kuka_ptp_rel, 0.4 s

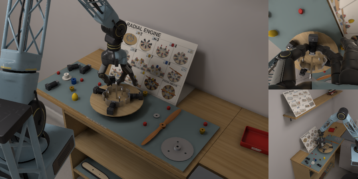R joints -7 28 -22 118 21 37 30, 620 -94 999, 1 4 -100, 53 -85 -2, 21, tips 0 -25 175, 30 94 176, 0 20 178, -30 96 176. Torso joints 560. Base. Camera -526 -553 1844, 77 24 -59, 31 -95 1

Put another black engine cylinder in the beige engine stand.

PTP_REL {A1 0.90, A2 1.69, A3 1.00, A4 0.20, A5 1.13, A6 -1.83, A7 -1.05}
GRIP(6.4)
